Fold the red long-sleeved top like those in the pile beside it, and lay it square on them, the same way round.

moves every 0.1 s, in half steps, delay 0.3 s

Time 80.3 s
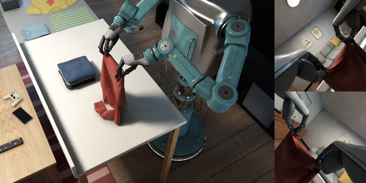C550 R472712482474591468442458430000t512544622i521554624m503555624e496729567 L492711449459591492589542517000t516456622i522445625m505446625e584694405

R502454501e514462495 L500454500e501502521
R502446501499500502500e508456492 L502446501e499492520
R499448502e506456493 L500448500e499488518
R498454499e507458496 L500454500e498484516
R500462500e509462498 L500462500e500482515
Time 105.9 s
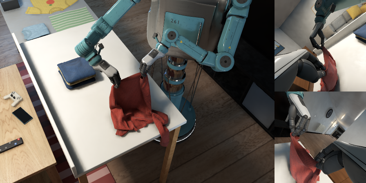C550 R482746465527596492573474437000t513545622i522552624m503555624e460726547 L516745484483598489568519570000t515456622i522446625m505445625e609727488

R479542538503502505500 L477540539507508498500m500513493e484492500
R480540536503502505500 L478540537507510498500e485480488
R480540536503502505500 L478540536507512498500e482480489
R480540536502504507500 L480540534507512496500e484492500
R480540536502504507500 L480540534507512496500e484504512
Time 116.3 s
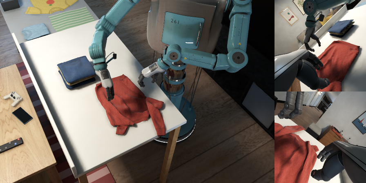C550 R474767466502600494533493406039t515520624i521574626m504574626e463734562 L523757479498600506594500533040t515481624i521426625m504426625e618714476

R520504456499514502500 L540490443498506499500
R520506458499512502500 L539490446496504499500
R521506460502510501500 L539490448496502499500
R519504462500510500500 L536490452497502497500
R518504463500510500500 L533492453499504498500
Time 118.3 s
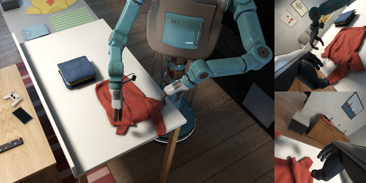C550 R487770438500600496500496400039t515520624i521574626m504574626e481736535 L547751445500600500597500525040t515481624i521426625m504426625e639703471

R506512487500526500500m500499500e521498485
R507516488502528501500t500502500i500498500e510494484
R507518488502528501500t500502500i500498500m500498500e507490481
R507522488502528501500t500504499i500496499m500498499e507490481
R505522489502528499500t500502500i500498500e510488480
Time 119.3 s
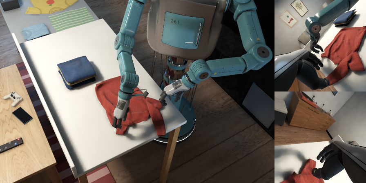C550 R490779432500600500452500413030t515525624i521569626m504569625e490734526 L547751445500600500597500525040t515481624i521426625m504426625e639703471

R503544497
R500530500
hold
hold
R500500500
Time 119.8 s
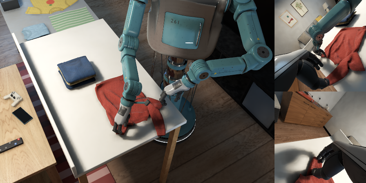C550 R491789430500600500444500417029t515524625i521569626m504569625e496733523 L547751445500600500597500525040t515481624i521426625m504426625e639703471

hold
R500502500
R500506500
R500508500
R500506500
R500506500
R500506500
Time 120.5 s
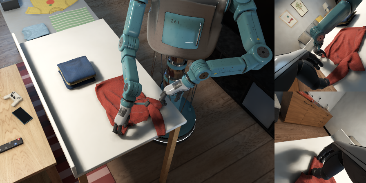C550 R491790430500600500444500417029t515524624i521569626m504569625e496733523 L547751445500600500597500525040t515481624i521426625m504426625e639703471

R500508500
Rt500502500i500499500m500499500
Rt501507499i500495499
Rt501514497i500491498m500497499
Rt502517495i499489497m500495498
Rt501515495i499491497m500494498
Rt501510497i500494498
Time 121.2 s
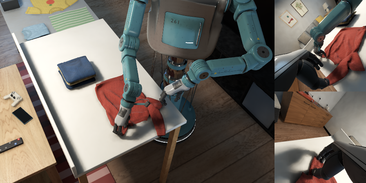C550 R491791430500600500444500417027t515525624i521567625m504568625e496733523 L547751446500600500597500525040t515481624i521426625m504426625e639703471

R501504502t500503500i500498500m500498501
R499506502t500500501m500500501
Rt500497502i500500501
Rt500496502i500501501m500500501
R499508502t500496502
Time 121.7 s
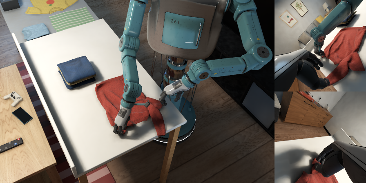C550 R491791430500600500444500417003t516541620i521557623m504562623e496733523 L547751445500600500597500525040t515481624i521426625m504426625e639703471

Rt500495502i500503501m500501502
Rt499494502i500504501
R501508502t499492502i500505501
Rt499494502i500502501m500500501
Rt500500501i500499500m500501500
Rt501507499i500495499m500499500
Rt501512496i500492497m500497499
R499508502t501512496i500492498m500496499
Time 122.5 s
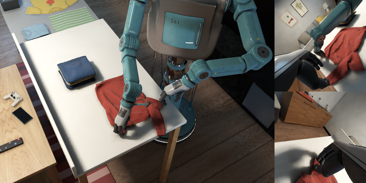C550 R491791430500600499444499417009t515536623i521561625m504560624e496733523 L547751446500600500597500525040t515481624i521426625m504426625e639703471

Rt501512496i500492498m500496499
Rt502514494i500490497m500496499
Rt503521490i499486494m500493498
Rt503524488i499484493m500492497
Rt504525487i499482492
Rt504528485i498480491m501492497
R499508502t504530483i496480490m501491496
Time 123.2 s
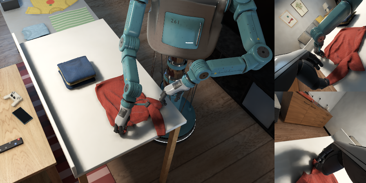C550 R492791430500600500444500417000t516542622i521556624m504557623e497733523 L547751446500600500597500525040t515481624i521426625m504426625e639703471

Ri492482491
Rt506527484i494481490m500491496
Ri497479489
Rt507527484
hold
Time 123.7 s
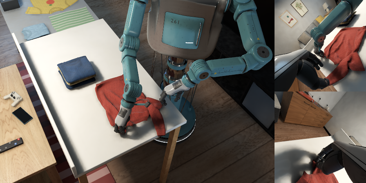C550 R492791430500600499444499417000t513547621i523554624m504554623e497733523 L547751446500600500597500525040t515481624i521426625m504426625e639703471

Ri498478489
hold
Rm502490495
hold
R491502502500500500500
R488494499498500501500
R482486497495502505500t508528484
R481480495492502506500m500489494
R477482494492502506500
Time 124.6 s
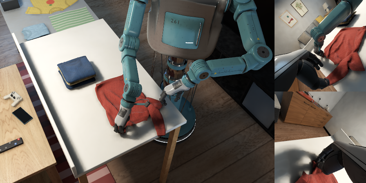C550 R491791430499600499445499417000t511547620i521555624m504555624e496733523 L547751445500600500597500525040t515481624i521426625m504426625e639703471

R472488495492502506500i498477488
R468492496490504506500
R466494497490504508500
R463494500489504510500m502488494
R458496501489504510500
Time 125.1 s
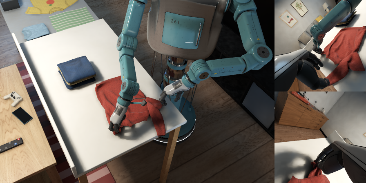C550 R485787429494600493443491418000t511547621i522555624m503555625e494734525 L547751445500600500597500525040t515481624i521426625m504426625e639703471

R456496503487504509500
R451496503487506509500
R449498505487506509500
R450498507487506509500
R450496507487506511500
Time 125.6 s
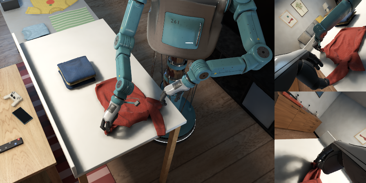C550 R473786428486597482441477422000t511548621i522554624m504555625e490735528 L547751445500600500597500525040t515481624i521426625m504426625e639703471

R452494508487504511500
R454496510489506510500
R456494511491508510500
R456492511492508508500
R455494513492508508500
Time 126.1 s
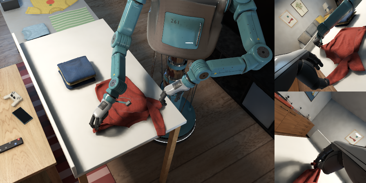C550 R460784430476593472440463429000t511548621i522555624m504555625e486737533 L547751445500600500597500525040t515481624i521426625m504426625e639703471

R458494516492508508500e484498512
R460492516494508509500
R460490516494508509500
R463494515494508507500
R465494515492506506500
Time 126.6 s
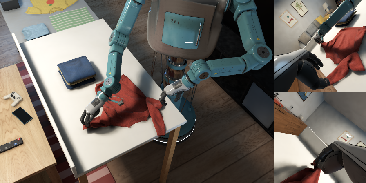C550 R448782433467589467438454436000t511548621i522555624m504555625e482737536 L547751445500600500597500525040t515481624i521426625m504426625e639703471

R467494516494506507500
R471494517494506507500
R473492516494506507500
R475494514495506505500
R478494513497504503500
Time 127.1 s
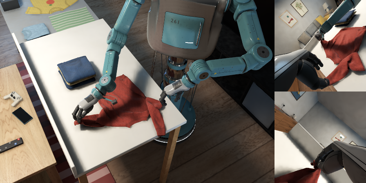C550 R439781436460585465438447442000t511548621i522555624m504555625e480737539 L547751445500600500597500525040t515481624i521426625m504426625e639703471

R485496508497502503500
R493498502
hold
hold
hold
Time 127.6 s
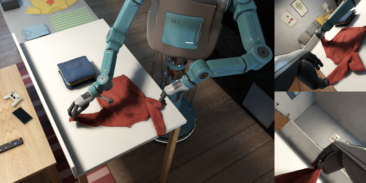C550 R432779440455581463438442447000t511548621i522555624m504555625e478738542 L547751445500600500597500525040t515481624i521426625m504426625e639703471

hold
R488490505
R477480510
R470474513 L500500500
R471474515
R473470516
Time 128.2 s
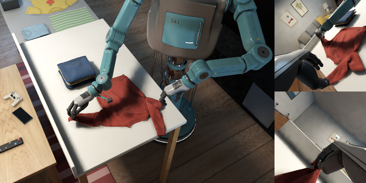C550 R431777440455581463438441448000t511548621i522555624m504555625e477738542 L547751445500600500597500525040t515481624i521426625m504426625e639703471

R475468516
R479464517
R485464517e473490522
R492460514501500498500
R500458516
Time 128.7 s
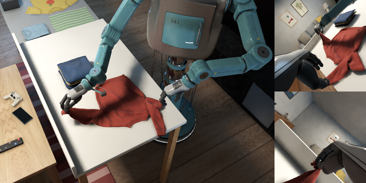C550 R424770444455581463438442448000t511548621i522555624m504555625e471736547 L547751445500600500597500525040t515481624i521426625m504426625e639703471

R513456522503498497500
R522454525
R531454529503498497500
R539456531503498497500
R543458532503498497500
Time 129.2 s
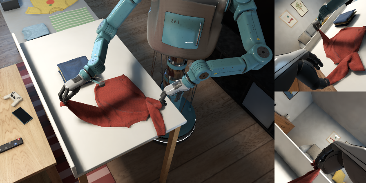C550 R424758449457582463438443446000t511548621i522555624m504555625e465734553 L547751445500600500597500525040t515481624i521426625m504426625e639703471

R544458530503498497500e486494523
R544464528503498497500
R543470526503498495500
R541474524505498495500
R542476522505496495500t508528484
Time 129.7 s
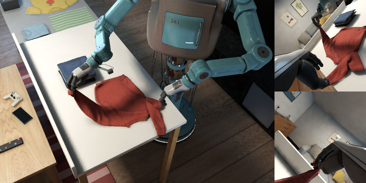C550 R435747458460584464437446444000t511548621i522555624m504555625e462733561 L547751445500600500597500525040t515481624i521426625m504426625e639703471

R542478522505496495500
R539480523505498495500
R537484522505498495500
R538486521503498495500
R536488520503498495500
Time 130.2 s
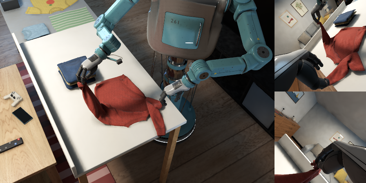C550 R446740464465587467437451440000t511548621i522555624m504555625e461733563 L547751445500600500597500525040t515481624i521426625m504426625e639703471

R534490520503498495500e500498500
R531492517505498495500
R525494513
R516496509
hold
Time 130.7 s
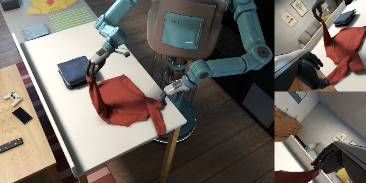C550 R456737470469590469436457437000t511548621i522555624m504555625e462733563 L547751445500600500597500525040t515481624i521426625m504426625e639703471

hold
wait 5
R504500509503500497500
R509500519506502493500
R514502525506504491500
R516502525506504491500
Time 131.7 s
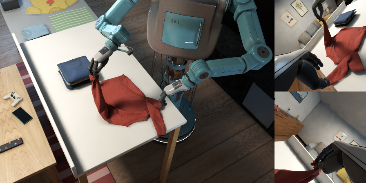C550 R459736472470591470436458436000t511548621i522555624m504555625e462734563 L547751445500600500597500525040t515481624i521426625m504426625e639703471

R517504527509504490500
R519504530511504490500
R520506532511504489500
R522508533509506488500
R526510534509506488500
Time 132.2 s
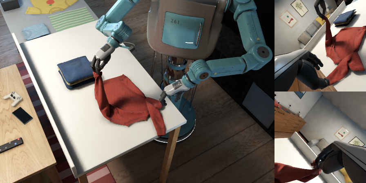C550 R463737478476594477431467436000t511548621i522555624m504555625e463735564 L547751445500600500597500525040t515481624i521426625m504426625e639703471

R527510532512506487500
R526508528512506487500e506504491
R531504515507502489500e456462488
R531508517509502490500e398398487
R526514528511506489500e395376484
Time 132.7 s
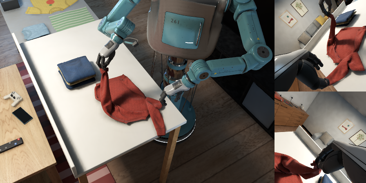C550 R469739487486598487425481437000t511548621i522555624m504555625e466737563 L547751445500600500597500525040t515481624i521426625m504426625e639703471

R524518533512510485500e432400484 L500500500
R533520530513508483500e463438482
R536520526510508484500e482462483
R535522524510508484500e492480485
R533524523510506484500e499490489
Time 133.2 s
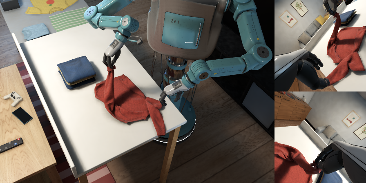C550 R477742494495600496421494439000t511548621i522555625m504555625e448717560 L547751445500600500597500525040t515481624i521426625m504426625e639703471

R534526521510506486500e503500490
R534526520509506488500e506508491
R534528520507506488500e508512494
R530526518507504488500e505506495
R528524518507504489500e502500494
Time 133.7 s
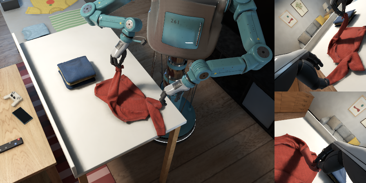C550 R487748501509599505417510445000t511548621i522555625m504555625e446712556 L547751445500600500597500525040t515481624i521426625m504426625e639703471

R525522515507504489500e500494492
R524522513506504491500e496492491
R518518511506504493500e498494491
Re499496496
hold
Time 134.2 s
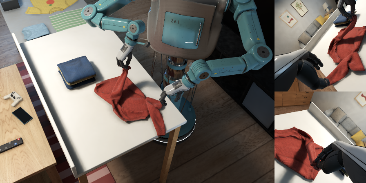C550 R495755506519597511417523449000t511548621i522555625m504555625e447713554 L547751445500600500597500525040t515481624i521426625m504426625e639703471

R500500500
hold
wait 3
R501500498 B501501498
R502500499500498500500 B501501496
R503500497 B501502495
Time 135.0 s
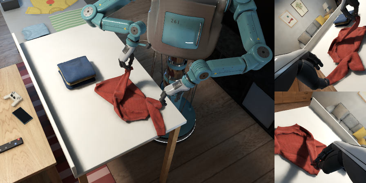C550 R498758508522596514417526451000t511548621i522555625m504555625e447712553 L547751445500600500597500525040t515481624i521426625m504426625e639703471

R503500497500498500500 B501502494
R503500497500496500500 B502503492
R503500495 B502503490
R504500493500496500500 B502503489
R503500495500494500500 B503504488
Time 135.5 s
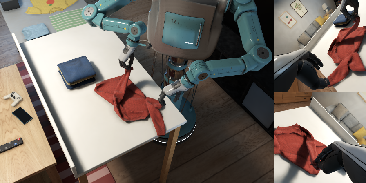C550 R498758508522597514417526452000t511548621i522555625m504555625e448712553 L546751445500600500597500523040t515481624i521426625m504426625e639703470

R503500495498494499500 B503505486
R505500491500494500500 B503505485
R506500491500494500500 B504505484
R506500491500492500500 B504505483
R506500491500492500500 B504505481
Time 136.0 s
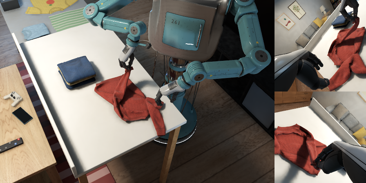C550 R498758508523597513417526451000t511548621i522555624m504555625e450712556 L542751444500600500598500518040t515481624i521426625m504426625e636703465

R506500491500492500500 B504506480
R507500489500492500500 B504507480
R507500489500492500500 B505507479
R507500489500492500500 B505507478
R507500489500490500500 B505507478
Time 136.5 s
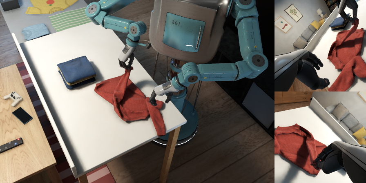C550 R498758508523597513417526451000t511548621i522555625m504555625e452713560 L535751444500600500599500511040t515481624i521426625m504426625e631703458

R507500488500490500500 B505507477
R509500488500490500500 B505507477
R507500488500490500500 B505507476
R507500488500490500500 B506507476
R509500488498490499500 B506508476
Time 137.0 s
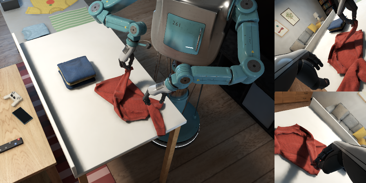C550 R498758508522597513417526451000t511548621i522555625m504555625e456713563 L528751444500600500600500503040t515481624i521426625m504426625e624703450

R509500488500490500500 B505508476
R509500488500490500500 B505508476
R507500489500490500500 B505507476
R507500489501490498500 B505507476
R507500489501490498500 B505507476
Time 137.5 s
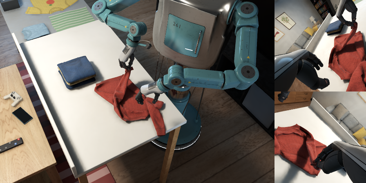C550 R498758507522597513417526451000t511548621i522555625m504555625e460714567 L520751445500600500600500494040t515481624i521426625m504426625e617703441

R509500488500492500500 B505507477
R509500488500492500500 B505507478
R507500489500492500500 B505507478
R506500491500490500500 B505507479
R507500489500490500500 B505506480
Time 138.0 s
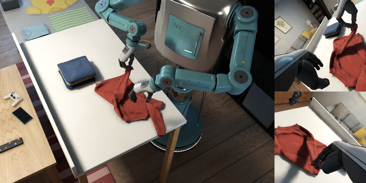C550 R498758508523596513417526451000t511548621i522555624m504555625e464714571 L512751446500600500599500484040t515481624i521426625m504426625e608703434

R507500489500492500500 B504506481
R506500491500494500500 B504506482
R506500493500494500500 B504506483
R506500493500492500500 B504505484
R504500493500494500500 B503504485
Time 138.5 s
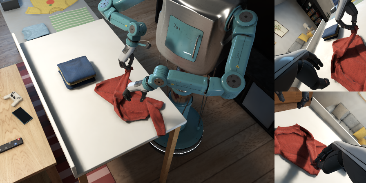C550 R498758507523596514417527451000t511548621i522555624m504555625e467714574 L506751448500600500597500477040t515481624i521426625m504426625e600703428

R504500493500494500500 B503504486
R503500495 B502504487
R503500495500496500500 B502504489
R503498495500496500500 B502503491
B502502492
